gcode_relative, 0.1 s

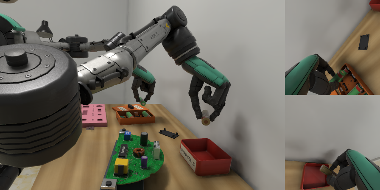R 659 -137 928, -1 -1 -100, 88 -47 0, 5, tips 15 33 124, 16 61 125, 7 45 63, -10 43 56, -22 42 50. L 568 157 887, 0 31 -95, -100 0 0, 4, tips 16 -33 124, 16 -59 125, 7 -45 63, -10 -43 56, -22 -42 51. Base. Camera 420 -532 1071, 20 95 -23, 98 -20 6

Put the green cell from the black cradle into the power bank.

T1 G91 G1 X0.0 Y0.0 Z0.0 A0.0 B0.0 C0.0 S0.0
T2 G91 G1 X0.0 Y1.1 Z-2.8 A0.1 B-0.5 C1.5 S0.0
